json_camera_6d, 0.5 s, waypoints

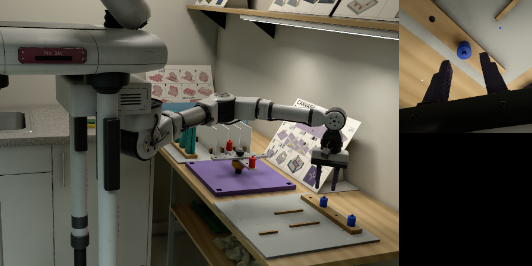R 408 171 1527, -7 96 27, -97 -12 20, 40. Base. Camera 644, 6 -96 -27
{"arm": {"position": [0.408, 0.171, 1.527], "rotation": [-0.222, 0.246, -0.943, -0.973, -0.123, 0.197], "gripper": 0.040}, "base": [0.000, 0.000, 0.000]}

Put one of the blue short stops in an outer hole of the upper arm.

{"arm": {"position": [0.410, 0.180, 1.527], "rotation": [-0.223, 0.245, -0.943, -0.973, -0.116, 0.200], "gripper": 0.040}, "base": [0.000, 0.000, 0.000]}
